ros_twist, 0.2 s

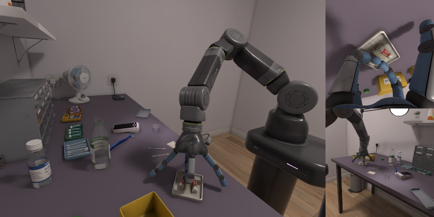R 498 -16 21, 17 26 -95, 53 79 31, 0, tips 0 -7 132, 105 0 136, 0 8 132, -110 0 134. Camera 765 281 375, -47 -83 -31, -88 48 5

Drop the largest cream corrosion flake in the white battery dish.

twist: {linear: {x: 0.000, y: 0.000, z: 0.000}, angular: {x: 0.00, y: 0.00, z: 0.00}}
gripper: {position: 0.003}
thumb: {thumb_x: 0.000, thumb_y: -0.010, thumb_z: 0.000}
index: {index_x: 0.005, index_y: 0.000, index_z: 0.000}
middle: {middle_x: 0.000, middle_y: 0.015, middle_z: 0.001}
ring: {ring_x: 0.000, ring_y: 0.000, ring_z: 0.000}
